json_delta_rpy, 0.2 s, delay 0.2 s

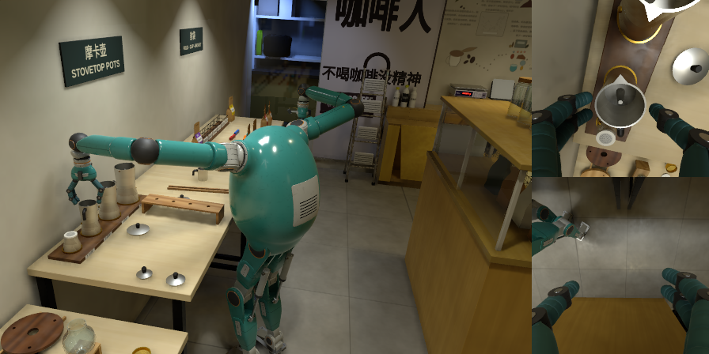R 196 -490 1108, -1 -1 -100, 58 -82 0, 100, tips 0 -60 145, 12 58 146, -12 58 147. L 371 640 1010, 0 0 -100, -71 -71 0, 69, tips 0 44 145, 12 -42 146, -12 -42 147. Base. Camera -1048 1248 1734, 60 -70 -39, -75 -66 5

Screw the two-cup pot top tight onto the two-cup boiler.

{"left": {"position": {"x": -0.1, "y": 0.7, "z": 0.4}, "rotation": {"roll": 0.0, "pitch": 0.0, "yaw": 22.5}, "grip": 0.57}}
